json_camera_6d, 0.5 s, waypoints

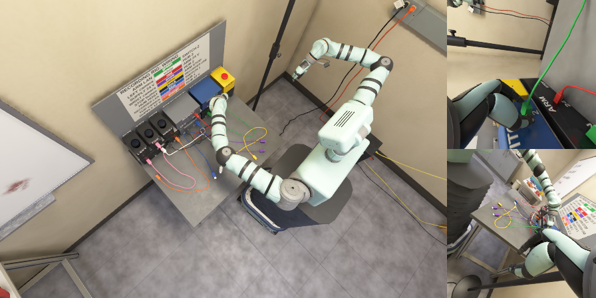R 409 -393 1309, -6 35 94, -84 49 -23, 13, tips 12 21 105, 13 57 105, 5 36 62. L -28 -289 1346, -44 -13 89, -73 63 -27, 14, tips 13 -21 104, 12 -59 106, 5 -37 58. Base. Camera 1304, 6 -34 -94
{"right": {"position": [0.409, -0.393, 1.309], "rotation": [0.537, 0.802, -0.264, -0.842, 0.486, -0.234], "gripper": 0.013, "thumb": [0.012, 0.021, 0.105], "index": [0.013, 0.057, 0.105], "middle": [0.005, 0.036, 0.062]}, "left": {"position": [-0.028, -0.289, 1.346], "rotation": [0.526, 0.765, 0.372, -0.726, 0.632, -0.273], "gripper": 0.014, "thumb": [0.013, -0.021, 0.104], "index": [0.012, -0.059, 0.106], "middle": [0.005, -0.037, 0.058]}, "base": [0.000, 0.000, 0.000]}

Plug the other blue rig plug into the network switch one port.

{"right": {"position": [0.409, -0.394, 1.309], "rotation": [0.536, 0.802, -0.264, -0.842, 0.487, -0.233], "gripper": 0.013, "thumb": [0.012, 0.021, 0.105], "index": [0.013, 0.058, 0.105], "middle": [0.005, 0.037, 0.062]}, "left": {"position": [-0.017, -0.273, 1.320], "rotation": [0.578, 0.715, 0.394, -0.658, 0.694, -0.293], "gripper": 0.014, "thumb": [0.013, -0.022, 0.104], "index": [0.012, -0.057, 0.106], "middle": [0.005, -0.037, 0.062]}, "base": [0.000, 0.000, 0.000]}
